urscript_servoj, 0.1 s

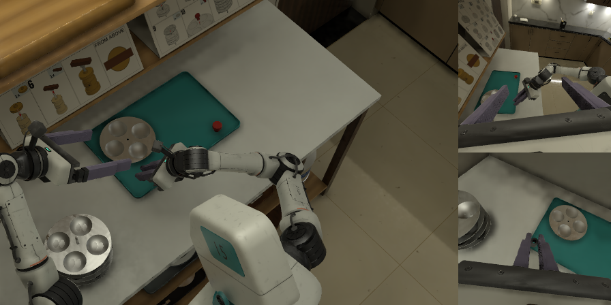R joints 51 46 -39 120 -131 91 38, 543 -203 917, 60 14 -79, 23 -97 0, 16. L joints 105 3 -32 39 107 -104 153, 497 -48 1279, -20 -84 -51, -96 7 27, 128. Torso joints 282. Base. Camera -86 406 2466, 27 -45 -85, -77 -63 10
servoj([0.8879, 0.7951, -0.6814, 2.0996, -2.2836, 1.5902, 0.6658]) # right
rq_move(223) # right
servoj([1.8358, 0.0525, -0.5625, 0.6749, 1.8721, -1.8206, 2.6735]) # left
rq_move(0) # left
set_torso([0.282])
set_base([0.000, 0.000, 0.0000])

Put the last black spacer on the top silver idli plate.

servoj([0.9723, 0.6721, -0.7385, 2.0752, -2.2839, 1.6435, 0.6597]) # right
rq_move(255) # right
servoj([1.8351, 0.0529, -0.5621, 0.6759, 1.8724, -1.8201, 2.6739]) # left
